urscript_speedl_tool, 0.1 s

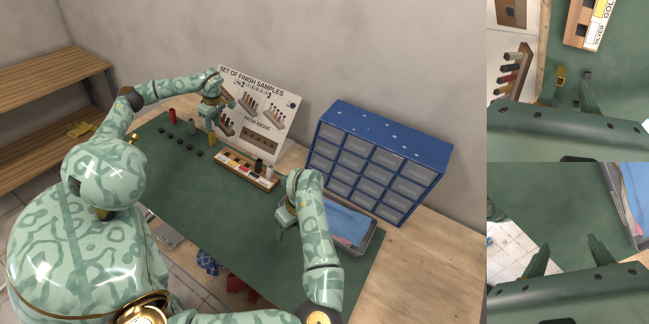R 168 723 426, -1 100 0, 85 1 53, 66. L -90 746 916, 1 100 0, -59 0 -81, 36. Base. Camera 884, 3 72 69, 100 -5 0

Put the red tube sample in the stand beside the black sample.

speedl(in_tool([0.000, 0.000, 0.000, 0.00, 0.00, 0.00]), a=5) # right
rq_move(101) # right
speedl(in_tool([-0.200, -0.007, 0.004, 0.00, 0.00, 0.00]), a=5) # left
rq_move(171) # left
set_base([0.000, 0.000, 0.00])
